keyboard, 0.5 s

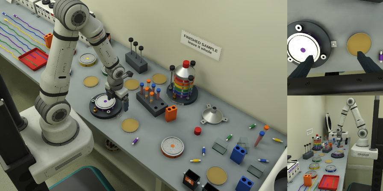R -125 1096 992, 0 100 1, 75 1 -66, 104. Base. Camera 1203, 0 72 69, 100 0 0

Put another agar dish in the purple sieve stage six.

> d52 f29 s49 q1
